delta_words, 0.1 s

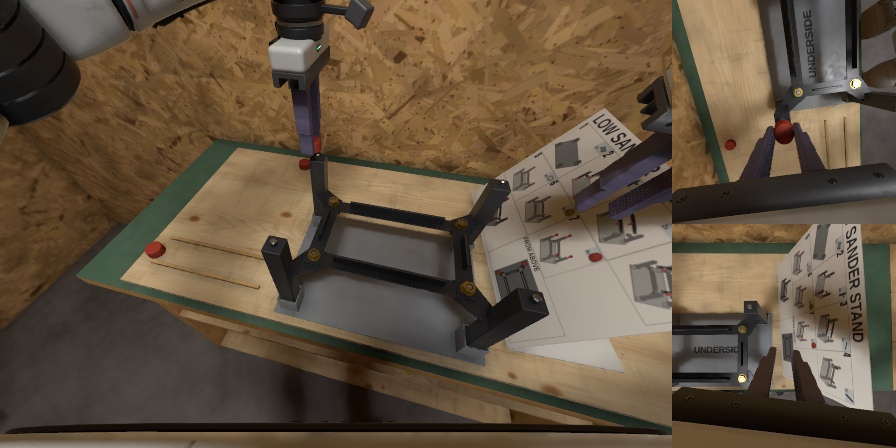R 340 220 220, 7 97 23, 92 2 -38, 27. L -48 256 418, 0 100 0, -24 0 -97, 32. Base. Head 0 50. Camera 504, 0 77 64, 100 0 0

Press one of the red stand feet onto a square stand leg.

R right 0 L right 10 down 5 near 2 close 10 B500500500
